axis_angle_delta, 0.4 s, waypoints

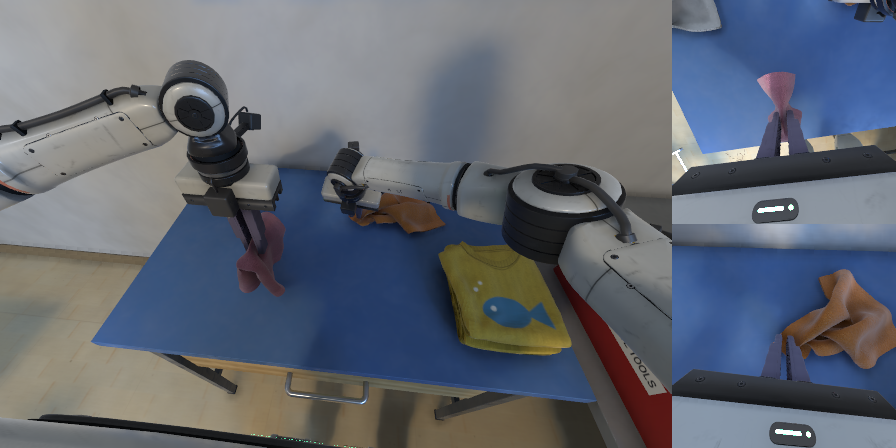R 646 3 802, 45 -9 -89, -18 -98 1, 9. L 411 181 942, 1 -1 -100, -2 -100 1, 11. Base. Head 6 49. Camera 147 7 1318, 66 7 -75, 10 -99 0

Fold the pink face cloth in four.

right position: -4.7 6.6 0.0; rotation: 0.05 0.29 0.95 10.2; gripper: 0.9
left position: -2.7 6.8 0.0; rotation: 0.21 0.16 -0.96 2.4; gripper: 0.6
base: 0.0 0.0 0.0
head: -0.1 0.0
